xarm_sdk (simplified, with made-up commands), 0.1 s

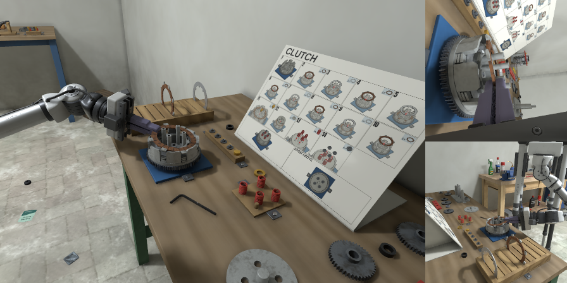R 573 -155 80, 4 -98 -21, 1 -21 98, 2. Base. Camera 71 -459 392, 83 25 -51, 31 -95 5
arm.set_servo_cartesian([573.5, -155.0, 79.6, 102.1, -0.1, 2.2])
arm.set_gripper_position(18)
base.move(0.0, 0.0, 0.0)

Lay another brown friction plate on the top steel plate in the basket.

arm.set_servo_cartesian([574.5, -155.1, 79.7, 102.1, -0.1, 2.3])
arm.set_gripper_position(137)
